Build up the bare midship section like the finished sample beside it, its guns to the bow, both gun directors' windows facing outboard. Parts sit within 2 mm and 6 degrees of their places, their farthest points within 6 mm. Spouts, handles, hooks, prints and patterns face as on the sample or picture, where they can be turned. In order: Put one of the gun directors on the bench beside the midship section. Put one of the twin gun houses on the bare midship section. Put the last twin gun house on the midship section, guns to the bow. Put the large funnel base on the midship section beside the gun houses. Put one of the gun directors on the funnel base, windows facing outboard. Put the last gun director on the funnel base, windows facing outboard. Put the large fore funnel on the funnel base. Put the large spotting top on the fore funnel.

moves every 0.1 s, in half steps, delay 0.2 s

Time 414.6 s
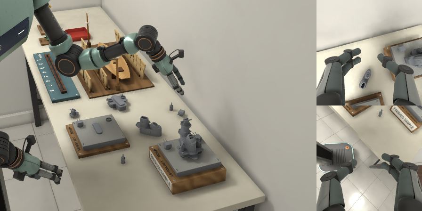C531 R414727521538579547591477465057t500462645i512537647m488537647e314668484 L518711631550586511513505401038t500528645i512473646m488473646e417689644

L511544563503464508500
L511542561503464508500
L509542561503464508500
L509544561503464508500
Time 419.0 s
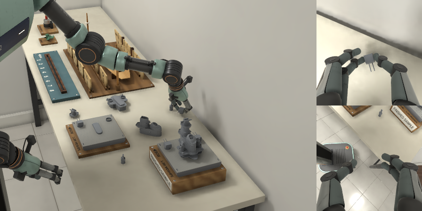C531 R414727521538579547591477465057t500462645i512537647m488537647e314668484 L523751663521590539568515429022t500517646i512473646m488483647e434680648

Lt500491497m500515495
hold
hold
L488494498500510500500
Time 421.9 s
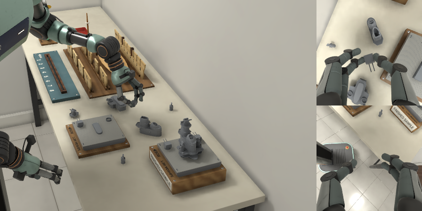C531 R414727522538579547591477465057t500462645i512537647m488537647e314668484 L471735646539590479426517434021t500517646i512473646m488484647e380672699

L460498487500538500500
L460498487498538500500
L458500488498538500500
L458502488500538500500
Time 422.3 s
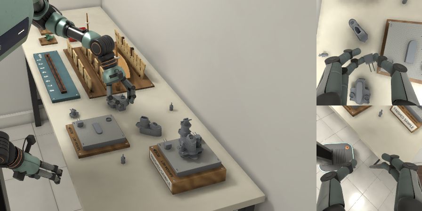C531 R414727522538579547591477465057t500462645i512537647m488537647e314668484 L463735643533590470413517455021t500517646i512473646m488484647e379667703

L458502486500538500500
L460504487500536500500
L468512490500528500500
L477522493500520500500
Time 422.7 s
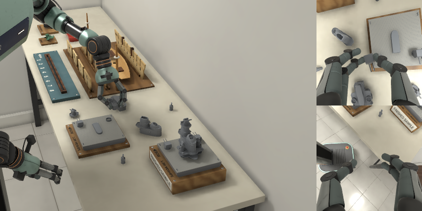C531 R414727522538579547591477465057t500462645i512537647m488537647e314668484 L453736640522589461403517485021t500517646i512473646m488484647e378661708

L489524495500510502500
L496526499500504502500
L500522500
L500516500
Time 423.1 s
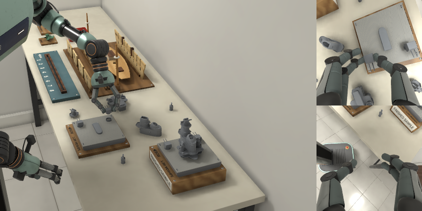C531 R414727522538579547591477465057t500462645i512537647m488537647e314668484 L449740638516590458401516497021t500517646i512473646m488484647e375667703

L498508500
L498502500
hold
hold
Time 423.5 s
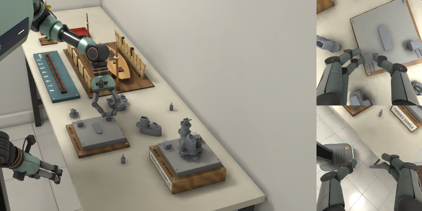C531 R414727522538579547591477465057t500462645i512537647m488537647e314668484 L449744638516590458401516497021t500517646i512473646m488484647e373669701

hold
hold
hold
L502498500
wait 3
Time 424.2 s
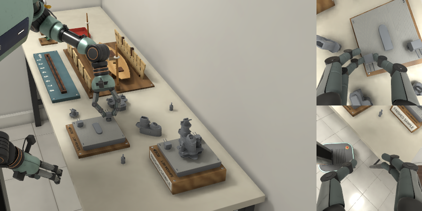C531 R414727522538579547591477465057t500462645i512537647m488537647e314668484 L449743638516590458401516497021t500517646i512473646m488484647e374669700

L498500500499500496500
L498502502497502492500
L498506502497502494500
L500506502
L500506500
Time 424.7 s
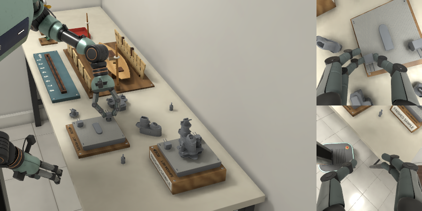C531 R414727522538579547591477465057t500462645i512537647m488537647e314668484 L449744639518588457402519498021t500517646i512473646m488484647e373668701

L500506500
L500506500
L500506500
L500504500
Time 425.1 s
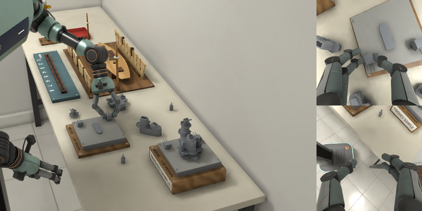C531 R414727522538579547591477465057t500462645i512537647m488537647e314668484 L449746638518588457402519498021t500517646i512473646m488484647e372670700

L500504500t500498500m500505499
L500506500t500497500m500507499
L500508500t500496499m500509498
Lt500494498m500512497
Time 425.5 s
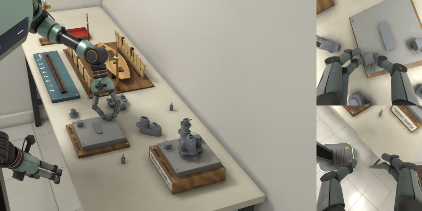C531 R414727521538579547591477465057t500462645i512537647m488537647e314668484 L449747638519588457402520498022t500518646i512473646m488484647e372670699

L500504500t500492497m500514495
L498506502t500491497m500515495
hold
L498506502500500500500
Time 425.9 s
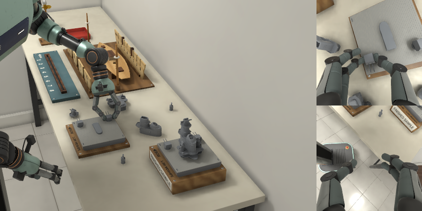C531 R414727522538579547591477465057t500462645i512537647m488537647e314668484 L449747638519588457402520498021t500517646i512473646m488485648e371671698

L500500500t500498499m500503499
Lt500497499m500505498
Lt500495498m500507496
Lt500493498m500509496
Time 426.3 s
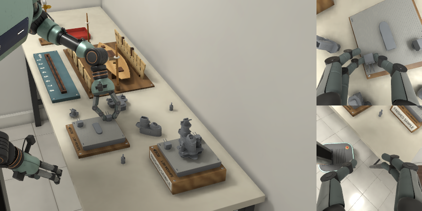C531 R414727522538579547591477465057t500462645i512537647m488537647e314668484 L449747638519588457402520498022t500518646i512473646m488484648e371671698

Lt500491497m500511495
Lt500490497m500513495
L500500502t500505498m500497498
Lt500510498m500493498
Lt500509497m500492498
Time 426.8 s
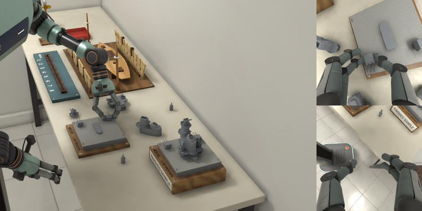C531 R414727521538579547591477465057t500462645i512537647m488537647e314668484 L449747638519588457402520498021t500517646i512473646m488485647e371671698

L498498500t500512498m500489500
Lt500502501m500495501
Lt500497502m500499502
Lt500494502m500502501
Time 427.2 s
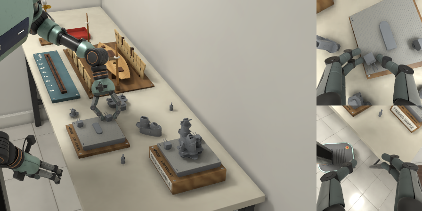C531 R414727522538579547591477465057t500462645i512537647m488537647e314668484 L449747639519588457402520498037t500529643i512473646m488476645e371671698

Lt500495501
Lm500502500
hold
Lt500499500
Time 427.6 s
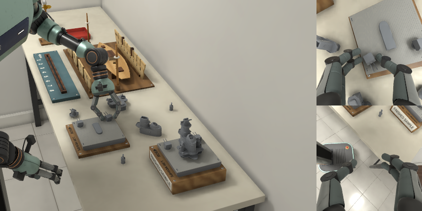C531 R414727522538579547591477465057t500462645i512537647m488537647e314668484 L449747638519588457402520498032t500523645i512473646m488476646e371671698

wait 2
L500498500500494500500
L500498500500486500500
L500498500500480500500
L500496500500474498500
